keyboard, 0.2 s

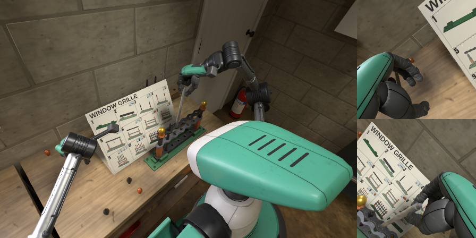R 88 440 574, -7 100 -2, -88 -6 48, 0, tips 15 37 124, 16 58 125, 7 44 67, -10 41 59, -20 38 56. L -245 601 359, 1 100 1, 71 1 -70, 35, tips 15 -22 124, 24 -72 125, 6 -72 125, -10 -40 66, -22 -39 59. Base. Camera 815, 11 71 69, 99 -15 0

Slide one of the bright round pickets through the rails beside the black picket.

R> f5
